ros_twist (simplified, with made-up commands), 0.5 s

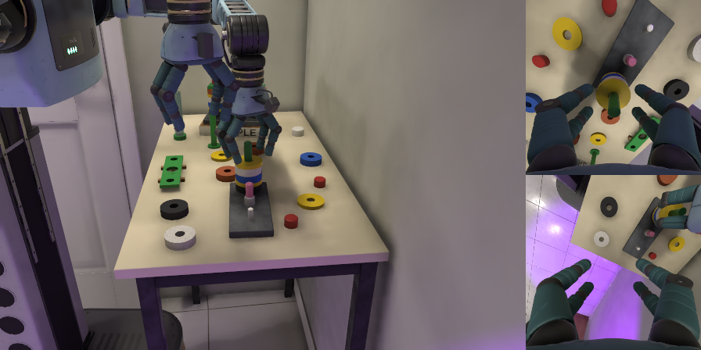R 363 -189 230, 0 0 -100, 83 56 0, 59, tips 19 -37 131, 19 38 131, -19 37 131, -19 -38 131. L 434 -36 106, 0 0 -100, -83 -55 0, 54, tips 19 36 131, 19 -35 131, -19 -38 131, -19 36 131. Base. Camera 467 -795 424, -1 90 -44, 100 1 0

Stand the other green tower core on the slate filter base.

right_twist: {linear: {x: -0.002, y: 0.029, z: -0.005}, angular: {x: 0.02, y: 0.00, z: -0.02}}
right_gripper: {position: 0.059}
right_thumb: {thumb_x: 0.000, thumb_y: 0.000, thumb_z: 0.000}
right_index: {index_x: 0.000, index_y: 0.000, index_z: 0.000}
right_middle: {middle_x: 0.000, middle_y: 0.000, middle_z: 0.000}
right_ring: {ring_x: 0.000, ring_y: 0.000, ring_z: 0.000}
left_twist: {linear: {x: 0.030, y: 0.158, z: 0.116}, angular: {x: -0.01, y: 0.00, z: 0.41}}
left_gripper: {position: 0.064}
left_thumb: {thumb_x: 0.000, thumb_y: -0.004, thumb_z: 0.000}
left_index: {index_x: 0.000, index_y: 0.000, index_z: 0.000}
left_middle: {middle_x: 0.000, middle_y: 0.006, middle_z: 0.000}
left_ring: {ring_x: 0.000, ring_y: -0.004, ring_z: 0.000}
cmd_vel: {linear: {x: 0.000, y: 0.000}, angular: {z: 0.000}}
